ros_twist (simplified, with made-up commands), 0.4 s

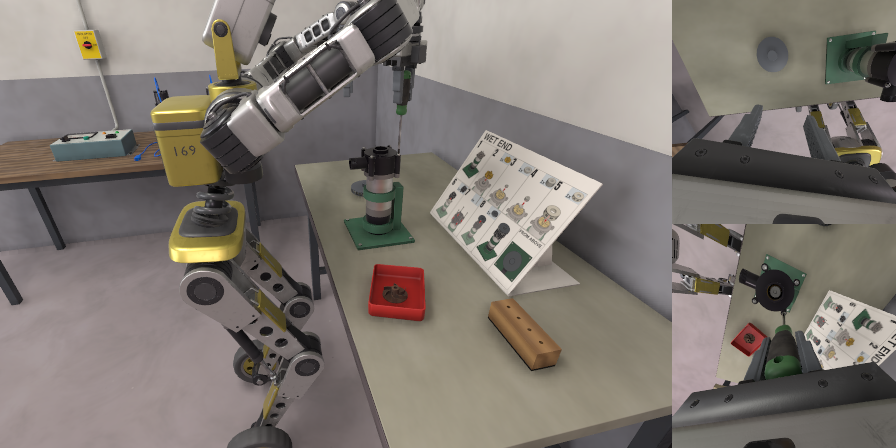R 434 9 396, 0 0 -100, 79 62 0, 32. L 359 301 367, 0 0 -100, -31 -95 0, 58. Base. Camera 118 -868 565, 14 86 -49, 98 -17 -2

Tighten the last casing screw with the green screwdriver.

right_twist: {linear: {x: -0.002, y: -0.003, z: 0.000}, angular: {x: 0.01, y: -0.01, z: -1.08}}
right_gripper: {position: 0.023}
left_twist: {linear: {x: 0.000, y: 0.000, z: 0.000}, angular: {x: 0.00, y: 0.00, z: 0.00}}
left_gripper: {position: 0.058}
cmd_vel: {linear: {x: 0.000, y: 0.000}, angular: {z: 0.000}}
